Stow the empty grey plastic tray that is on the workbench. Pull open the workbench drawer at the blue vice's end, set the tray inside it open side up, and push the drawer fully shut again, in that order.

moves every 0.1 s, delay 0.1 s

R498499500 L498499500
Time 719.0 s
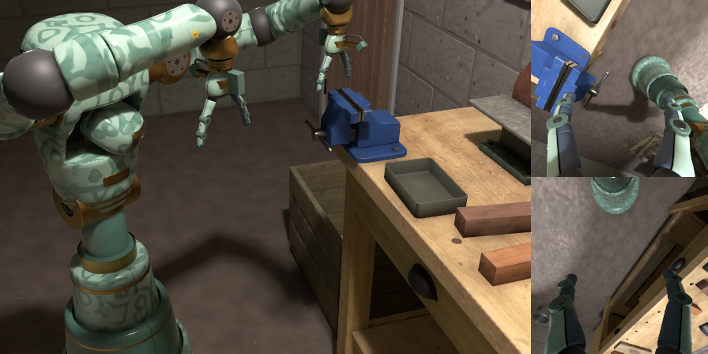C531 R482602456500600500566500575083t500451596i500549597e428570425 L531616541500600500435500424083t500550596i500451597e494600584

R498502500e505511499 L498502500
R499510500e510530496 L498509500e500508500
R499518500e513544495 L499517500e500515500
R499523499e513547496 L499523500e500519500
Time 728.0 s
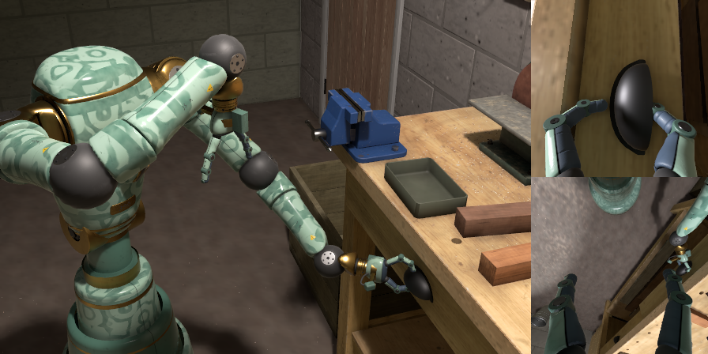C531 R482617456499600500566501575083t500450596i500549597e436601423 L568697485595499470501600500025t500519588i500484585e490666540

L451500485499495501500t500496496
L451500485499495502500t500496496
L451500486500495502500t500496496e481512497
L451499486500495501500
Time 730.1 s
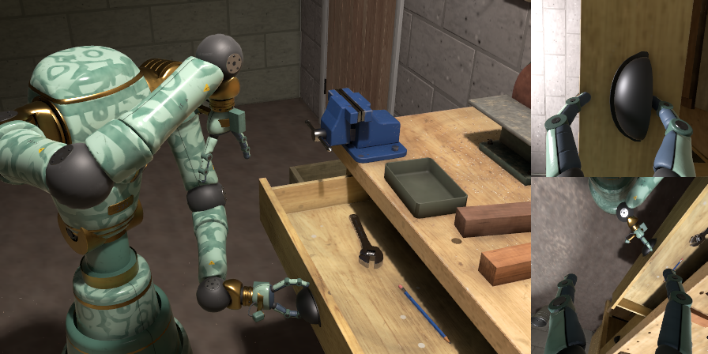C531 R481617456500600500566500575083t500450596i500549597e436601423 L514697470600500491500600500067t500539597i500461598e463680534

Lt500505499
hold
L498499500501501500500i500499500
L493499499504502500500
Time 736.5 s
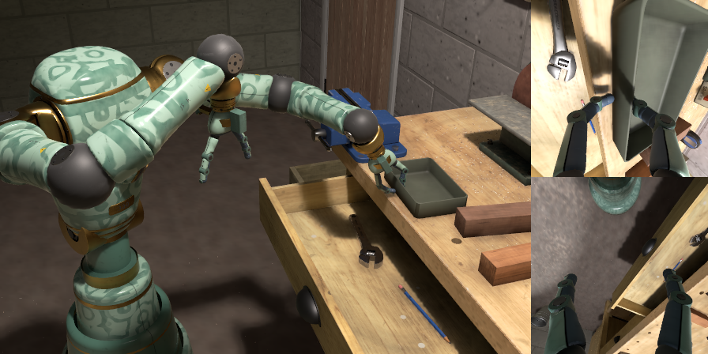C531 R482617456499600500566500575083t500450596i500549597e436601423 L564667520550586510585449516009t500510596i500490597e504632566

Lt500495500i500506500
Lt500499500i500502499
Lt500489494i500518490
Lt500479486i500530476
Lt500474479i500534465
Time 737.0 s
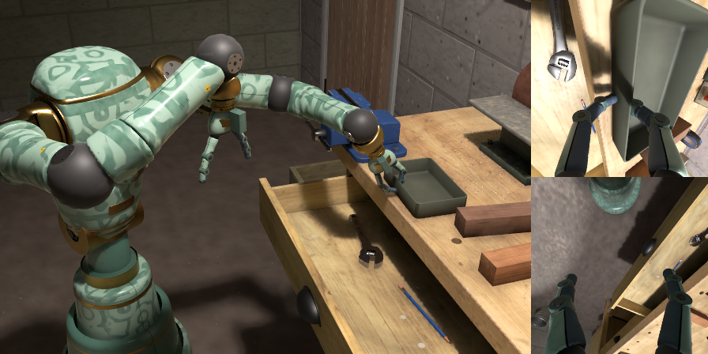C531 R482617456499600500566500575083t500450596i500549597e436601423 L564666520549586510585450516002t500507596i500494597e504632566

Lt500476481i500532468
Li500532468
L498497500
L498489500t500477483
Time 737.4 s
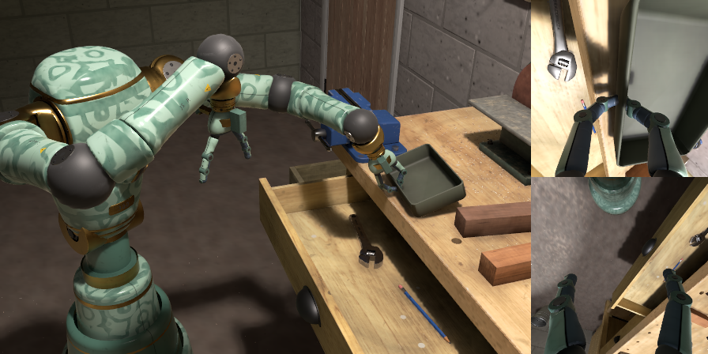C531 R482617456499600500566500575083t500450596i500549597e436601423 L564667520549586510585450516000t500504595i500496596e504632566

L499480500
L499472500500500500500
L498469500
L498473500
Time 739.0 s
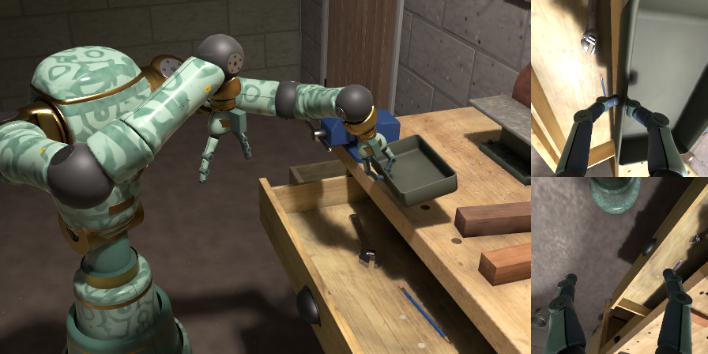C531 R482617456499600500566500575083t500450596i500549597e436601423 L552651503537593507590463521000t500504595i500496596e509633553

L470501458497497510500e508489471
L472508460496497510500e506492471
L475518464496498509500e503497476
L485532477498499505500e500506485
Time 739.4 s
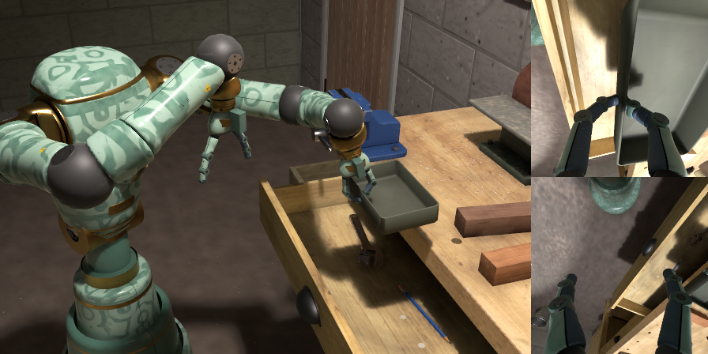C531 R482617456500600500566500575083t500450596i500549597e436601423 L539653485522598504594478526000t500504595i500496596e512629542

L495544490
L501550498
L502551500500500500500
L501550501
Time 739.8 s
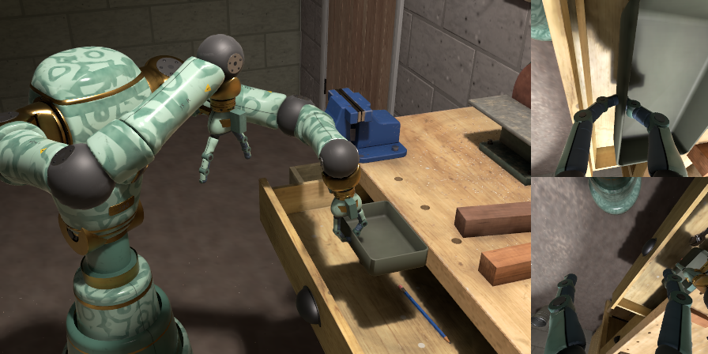C531 R482617456499600500566500575083t500450596i500549597e436601423 L536671478517599503595483528000t500504595i500496596e511634538

L500550501500500500500
L499548501
L499543501499500501500
L499532500
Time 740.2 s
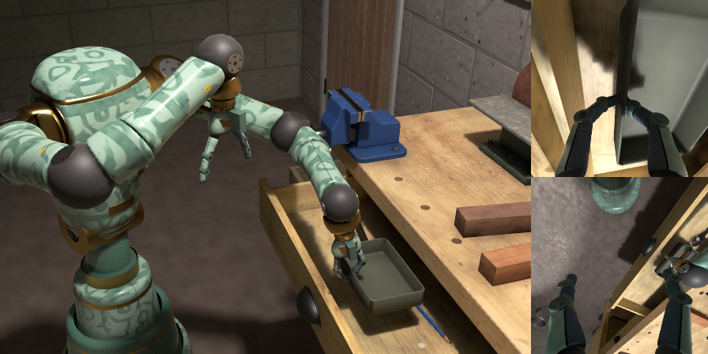C531 R482617456499600500566500575083t500450596i500549597e436601423 L536694479516599503595484528000t500504595i500496596e508643537

L499522500
L498515500
L499510500
L499504500
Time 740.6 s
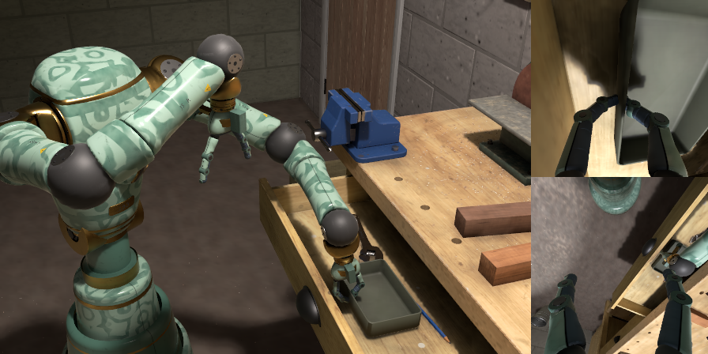C531 R482617456499600500566500575083t500450596i500549597e436601423 L536705479515599502595485528000t500504595i500496596e506648535

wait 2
Lt500487493i500520487
Lt500501500i500501500
Lt500502500i500498500
Lt500504500i500496500
Lt500507500i500492500
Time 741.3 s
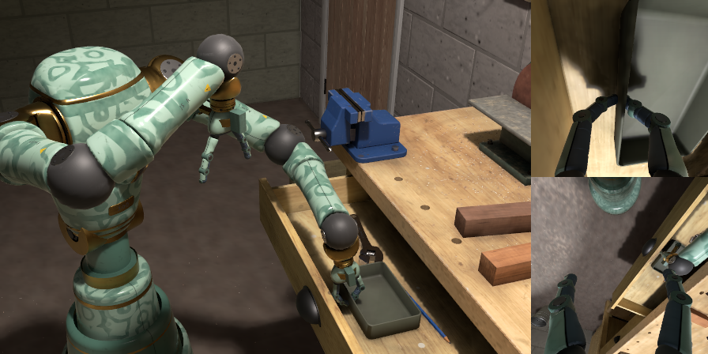C531 R482617456499600500566500575083t500450596i500549597e436602423 L536707478515599502595485528001t500506595i500494596e505648534

L499497500t500508501i500491500
L498488500500497499500t500505501i500494500
L498476500499494498500
L499464500498491496500
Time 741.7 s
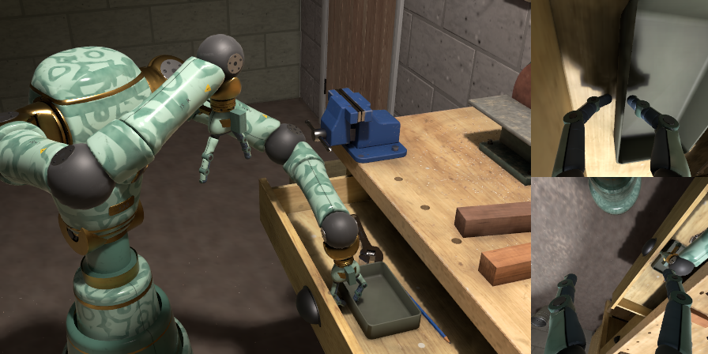C531 R482617456499600500566500575083t500450596i500549597e436601423 L536703478516599502594484531017t500514596i500486596e506646536

L499456501498488495500
L496452501498487495500
L492453501498486495500t500496500i500504500
L482461505497485494500
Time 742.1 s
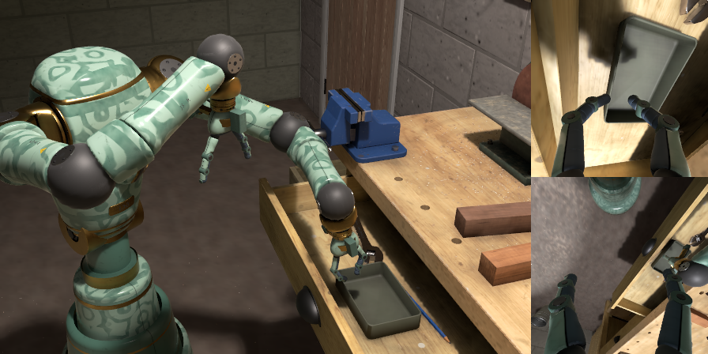C531 R482617456499600500566500575083t500450596i500549597e436601423 L536685479522597502586479547017t500514596i500486596e509641539

L470472509497485494500t500496500
L460485513497485495500t500497500i500504500
L454495515498486495500t500497499i500504499
L452499515498487495500t500488495i500517492e496505508
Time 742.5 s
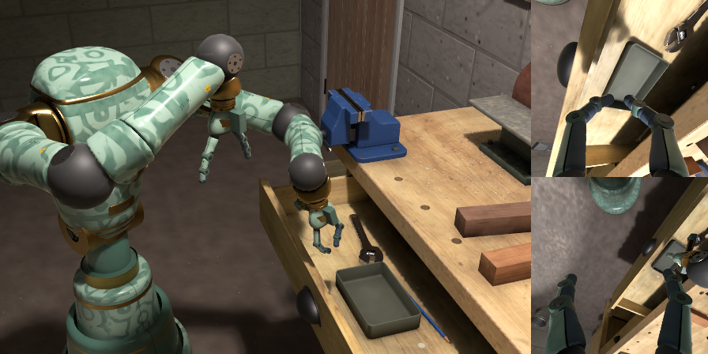C531 R482617456499600500566500575083t500450596i500549597e436601423 L522675483530595504571475566008t500509596i500491596e508641545

L453500514497487495500t500496499i500506498e499499504
L458506514497486495500t500490495i500514492e500498500
L467515514497485494500t500501501i500498502e500501499
L485527510498485495500t500504502i500496503e497507500
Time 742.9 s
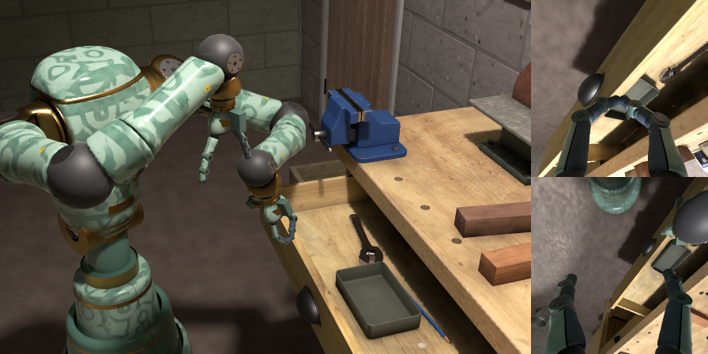C531 R482617456499600500566500575083t500450596i500549597e436601423 L506676489536593507556473578000t500504595i500497594e508641547

L501534507498487496500
L506530504498490496500t500502501
L505520502499494497500
L503510501499497499500i500499500
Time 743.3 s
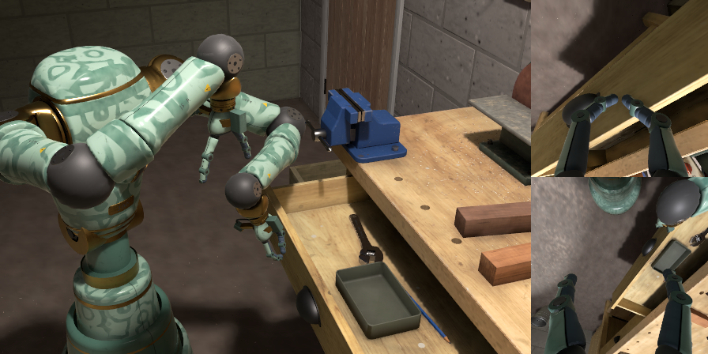C531 R482617456499600500566500575083t500450596i500549597e436601423 L504689493540591511538473588004t500508597i500493597e506645548

hold
hold
hold
L507502502501500499500
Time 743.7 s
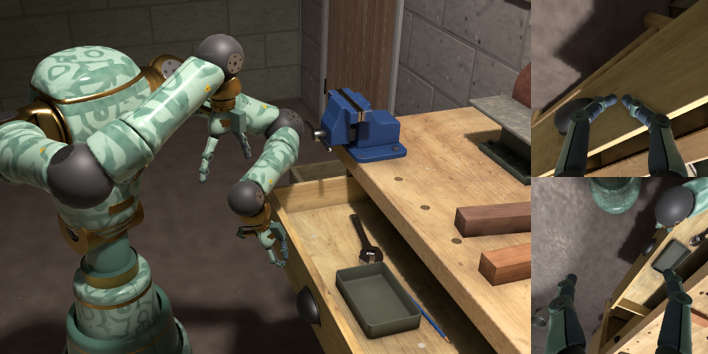C531 R482617456499600500566500575083t500450596i500549597e436601423 L505691493541591511536473589004t500508597i500493597e505645548

L516505505501500497500
L525507508502500493500
L532509509503500488500
L541513511504500484500t500506502
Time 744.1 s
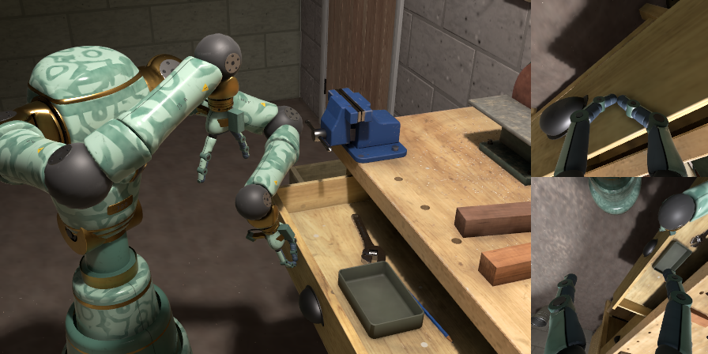C531 R481617456500600500566500575083t500450596i500549597e436601423 L512693495547587513533468589000t500502594i500492597e505645550

L544515513505500483500t500509504
L545515514505500483500t500512506
L544515515505500483500t500515507
L544515515505500483500t500517507
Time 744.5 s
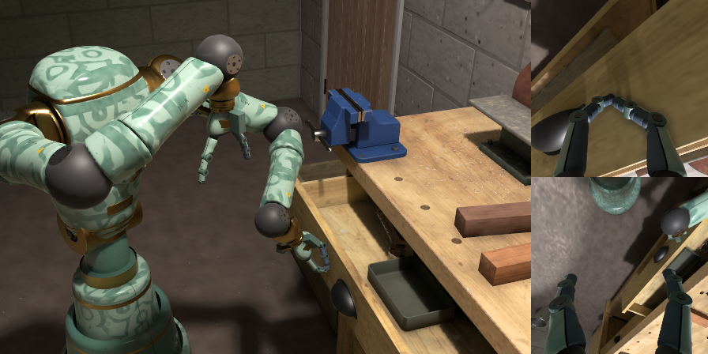C531 R481617456500600500566500575083t500450596i500549597e436602423 L529699499567572519524455586000t500499592i500491597e505645550

L543514515505500482500t500519507
L544513515505500482500t500520507
L544513515505500483500t500520507
L544510515504500488500t500521507e500504486
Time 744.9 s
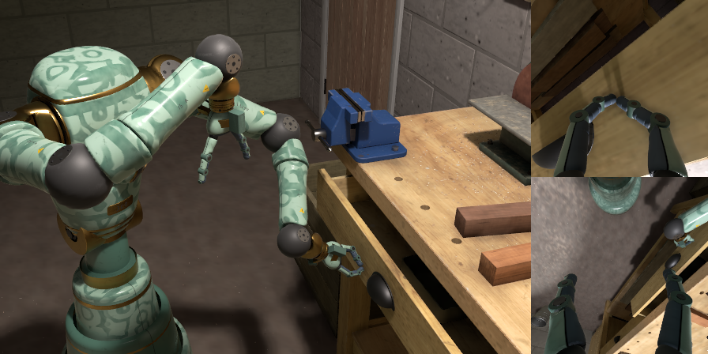C531 R481617456500600500566500575083t500450596i500549597e436601423 L547705504583551523511445583000t500503593i500492597e504648548

L544506515502500493500t500520507e502500487
L541502514t500519506
L534501513t500518505
L526499511
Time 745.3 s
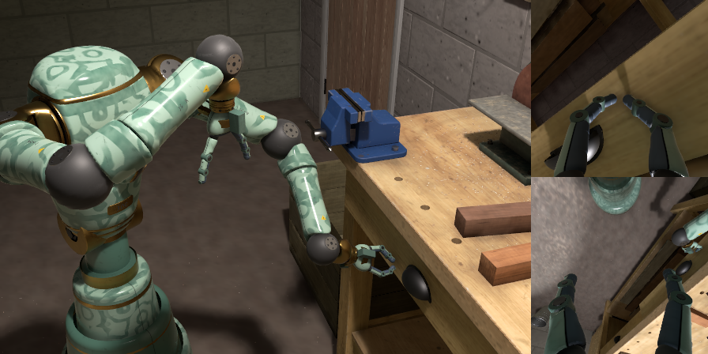C531 R482617456500600500566500575083t500450596i500549597e436601423 L564707508587543524507442581006t500509597i500492597e504649543

L519498509
L515498507t500514503
L513498507500499499500
L512498507t500513503
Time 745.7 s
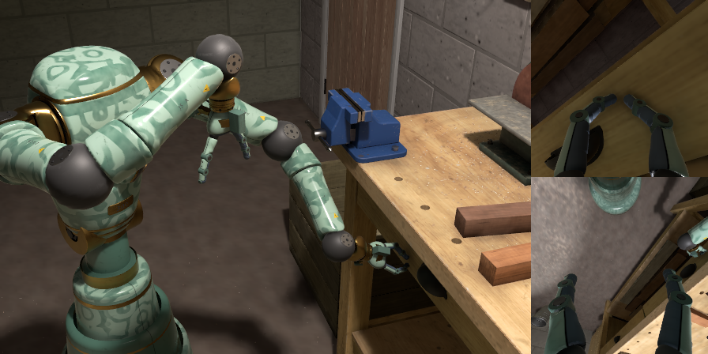C531 R481617456500600500566500575083t500450596i500549597e436601423 L571707510587543524506442581006t500510597i500492597e504649541

L511498506t500513504
L508498505t500513504
Lt500512504
hold
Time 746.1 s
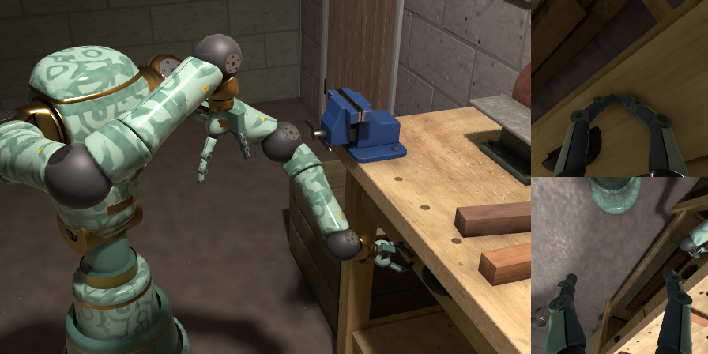C531 R481617456500600500566500575083t500450596i500549597e436601423 L573707512587542524506442581004t500507596i500492597e504649540

hold
L496499500t500527502i500488500
L486499497t500533500i500485500
L473499494t500530497
L462498490t500508498
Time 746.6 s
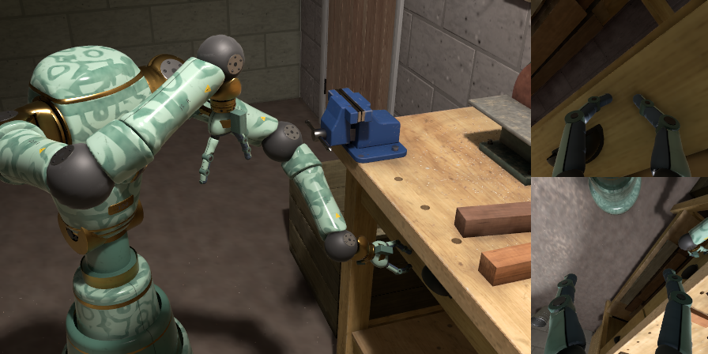C531 R482617456499600500566500575083t500450596i500549597e436601423 L571707511587542524506441581032t500527599i500485597e504649541

L458495486t500490500
L458492483t500485501
L463489481e501500496
L469487481t500494500
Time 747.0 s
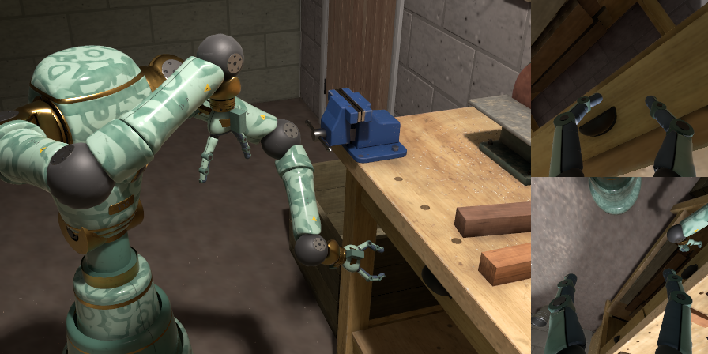C531 R482617456500600500566500575083t500450596i500549597e436601423 L554706505587542524506442581041t500529597i500478597e503650545

L478487484
L485491489
L492495494
hold
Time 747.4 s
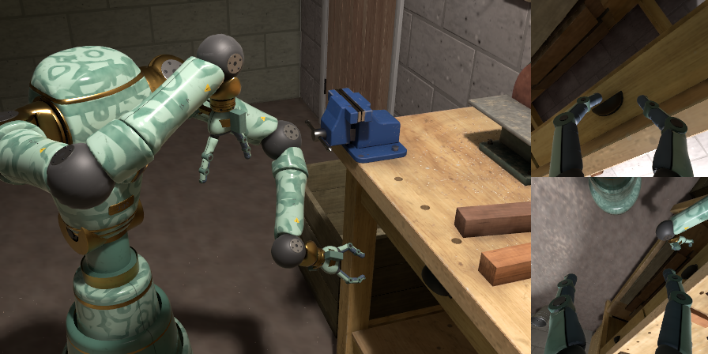C531 R482617456499600500566500575083t500450596i500549597e436601423 L544701499587542524506442581035t500523597i500477597e504650542

hold
hold
hold
hold
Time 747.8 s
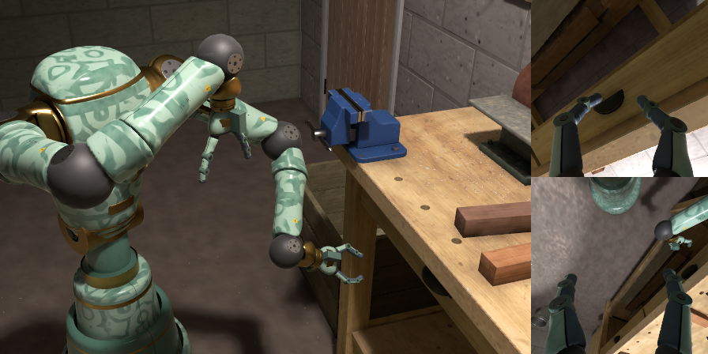C531 R482617456499600500566500575083t500450596i500549597e436601423 L543701498587542524506442581035t500523597i500477597e504650542

hold
hold
hold
hold
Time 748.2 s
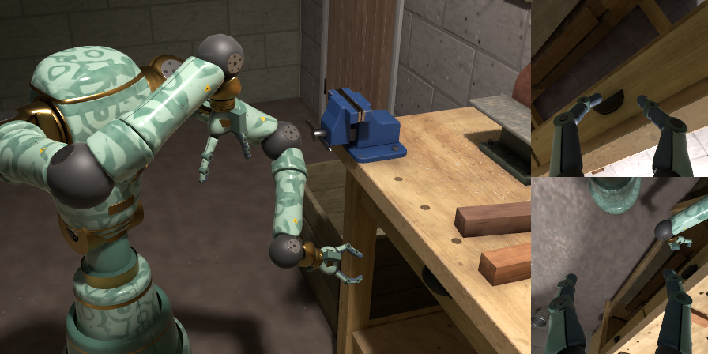C531 R482617456499600500566500575083t500450596i500549597e436601423 L543701498587542524506442581035t500523597i500477597e504650542

done
